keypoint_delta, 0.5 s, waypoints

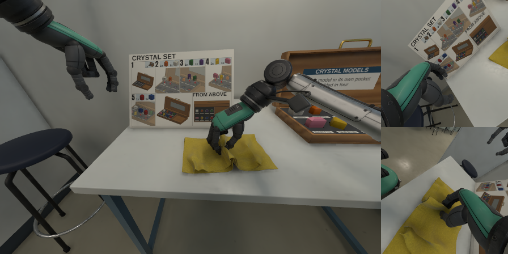R 86 250 288, -2 100 1, -100 -2 -6, 1, tips 17 43 121, 23 59 124, 6 59 124, -10 43 56, -22 42 51. L -231 73 324, -2 100 0, -27 -1 -96, 50, tips 15 -14 124, 24 -79 125, 6 -79 125, -10 -40 66, -21 -39 60. Base. Head 6 5. Camera 265, -2 51 86, 100 5 0

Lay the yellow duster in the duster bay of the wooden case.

R500446500499501500508501501t501512495i499492497m500493497r500500500l501499501 L500500500499500496502500505t500500500i500500500m500500500r500500500l500500500 B500500500
